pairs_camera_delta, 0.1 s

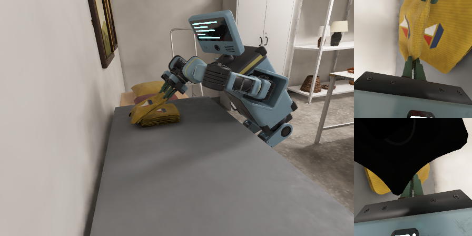R -89 -157 1202, -53 83 -19, -72 -56 -41, 6. L -61 -111 1091, -65 76 7, 71 58 40, 6. Base. Camera 483, -6 -91 -41

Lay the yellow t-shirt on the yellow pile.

R: position x=+11 y=+10 z=+7 rotation rx=-0.3 ry=-0.2 rz=+0.6 grip=-1 | L: position x=+11 y=+9 z=+5 rotation rx=-0.1 ry=-0.3 rz=+0.6 grip=-2 | base forward=+0 left=+0 turn_left=+0.0
